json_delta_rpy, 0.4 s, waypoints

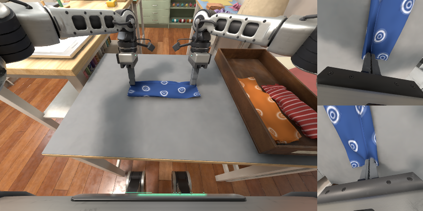R 495 -149 25, -29 0 -96, 96 -1 -29, 2. L 494 113 26, -30 1 -96, -96 -1 30, 2. Base. Head 0 53. Camera 114 0 352, 61 0 -80, 0 -100 0

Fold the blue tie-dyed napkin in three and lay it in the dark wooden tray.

{"right": {"position": {"x": 10.2, "y": -0.3, "z": 0.2}, "rotation": {"roll": 0.5, "pitch": 0.0, "yaw": 0.0}, "grip": 0.05}, "left": {"position": {"x": 2.4, "y": 0.1, "z": 0.1}, "rotation": {"roll": 0.0, "pitch": 0.1, "yaw": 0.0}, "grip": 0.00}}
